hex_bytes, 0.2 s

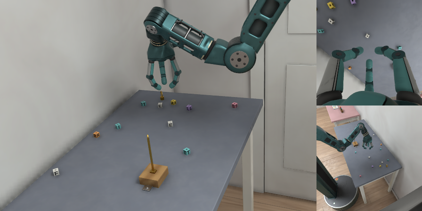R -36 470 1145, 1 100 0, 7 0 -100, 34, tips 0 -26 153, 21 12 152, -21 12 152. Camera 644, -5 43 90, 99 12 0

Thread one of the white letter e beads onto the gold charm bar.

8197BEA737FB7F57F1C55800800800800800800800800800
